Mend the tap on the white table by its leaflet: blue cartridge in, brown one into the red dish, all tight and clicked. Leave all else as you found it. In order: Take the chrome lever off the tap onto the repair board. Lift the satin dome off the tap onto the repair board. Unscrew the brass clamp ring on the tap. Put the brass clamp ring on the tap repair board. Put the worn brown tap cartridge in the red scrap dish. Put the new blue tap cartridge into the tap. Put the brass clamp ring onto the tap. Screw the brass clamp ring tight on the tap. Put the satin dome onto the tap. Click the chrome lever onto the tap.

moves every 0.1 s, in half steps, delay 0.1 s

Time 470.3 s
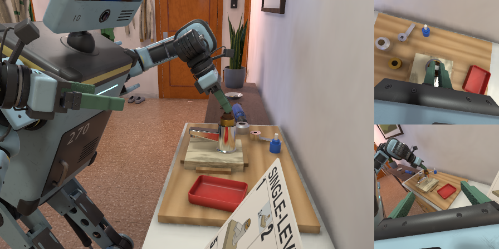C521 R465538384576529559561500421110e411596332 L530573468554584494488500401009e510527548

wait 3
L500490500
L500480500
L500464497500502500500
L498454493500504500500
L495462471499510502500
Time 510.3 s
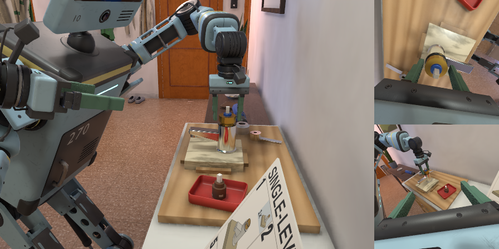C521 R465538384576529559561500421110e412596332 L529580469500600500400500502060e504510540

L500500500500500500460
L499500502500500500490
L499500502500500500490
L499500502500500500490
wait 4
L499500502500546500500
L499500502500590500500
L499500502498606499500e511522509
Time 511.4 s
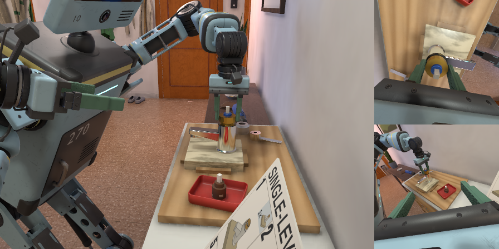C521 R465538383576529559561500421110e412596332 L529580469500600500403500524050e505511540

L499500502498606499500
L499500502498608499500
L499500502498608499500e510522507
L500500500498608499500
L502500501497608500500e508520506
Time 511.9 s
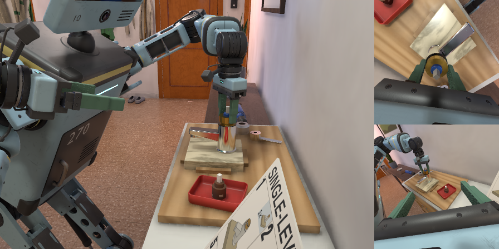C521 R465538383576529559561500421110e412596333 L529580469500600501468499595050e508517542

L502500501497606500500
L502500501496606499500
L502500501496608499500e506520509
L502500501497608500500
L500500500497606500500
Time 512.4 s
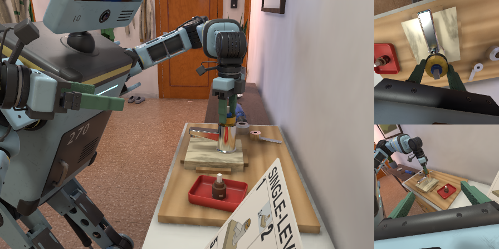C521 R465538383576529559561500421110e412596332 L529580469500600501563499578050e510523543

L500500500497606500500e505514504
L499500502499608502500
L499500502499608502500
L500500503499608502500e506520502
L499500502499608502500
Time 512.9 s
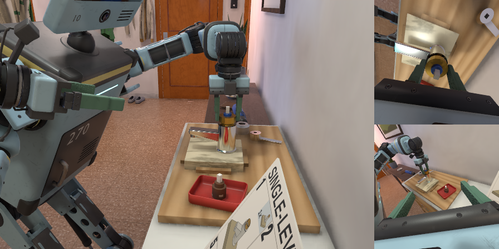C521 R465538383576529559561500421110e412596332 L529580468501600500599499489050e512528544

L499500502499606502500e503512502
L499500502499606502500
L499500502500608500500
L500498503500608500500e503510500
L500498503500608500500
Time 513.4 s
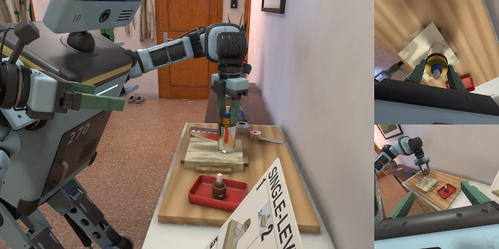C521 R465538383576529559561500421110e412596333 L529580468500600500544500410050e513532544

L500498503500608500500
L500498503498608499500e502512504
L500498503498600499500
L499498504497562500500
L499498504499524502500
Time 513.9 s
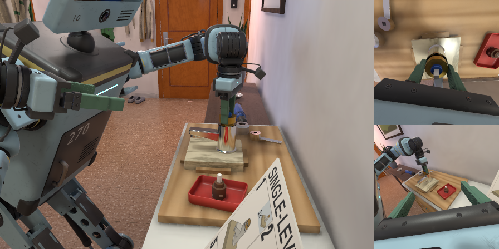C521 R465538383576529559561500421110e412596333 L529580468500600500455500411050e514535544

hold
hold
L500500503500502500517
hold
hold
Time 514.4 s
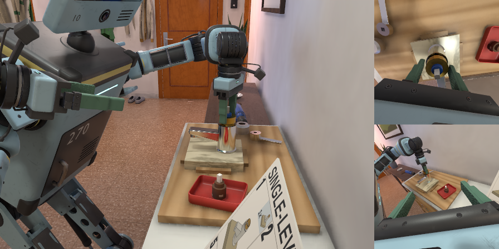C521 R465538383576529559561500421110e412596333 L529580469500600500451500413064e514536544

hold
L498498499
L500488500
L500474500
L500454503
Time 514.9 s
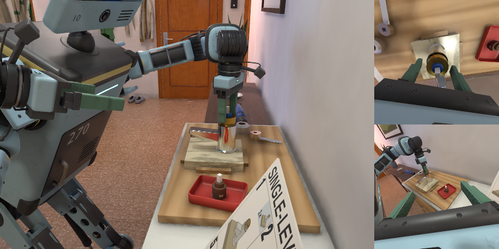C521 R465538384576529559561500421110e412596333 L529578469500600500450500413067e514536544

L501440508500498497510e490466503
L508448526497492490500
L515468549494488485500
L522490573490482480500
L526506588489478474500
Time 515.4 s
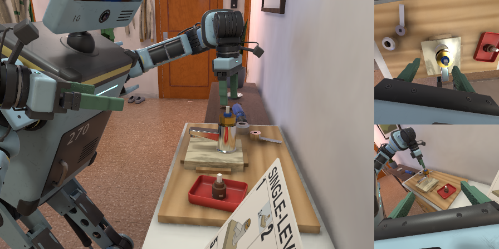C521 R465538383576529559561500421110e412596332 L531567476508600497456501410077e511530549

L526520591491478473500e456522600
L524532587491478473500e452526592
L525548582494478475500e452536586
L522564580494480478500e450546578
L522576577496482479500e447548573
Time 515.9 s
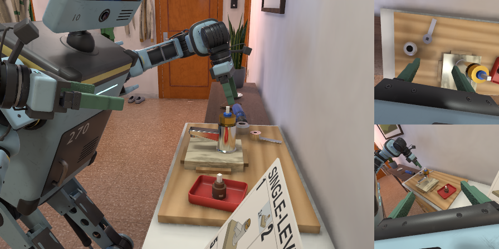C521 R465538383576529559561500421110e412596333 L538576499533594492475501403077e499537575

L520578576497484478500
L520574573497484478500
L519566567497484480500
L514552551498488486500
L508534532500492490500
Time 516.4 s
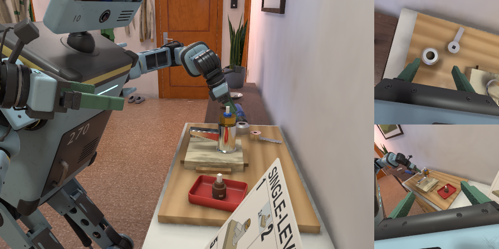C521 R465537384576529559561500421110e412596332 L543595519551586495490500400077e485549591

L503516515
hold
hold
hold
L511518499
L523534500
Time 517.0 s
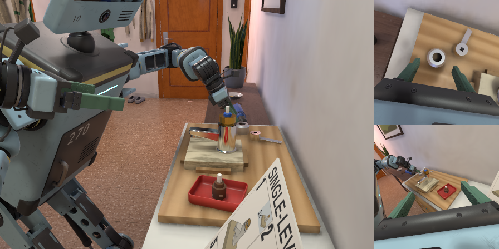C521 R465538384576529559561500421110e412596332 L544598521554584496492501400077e482551593

L528544499
L528544499
L521536499
L514524501
hold
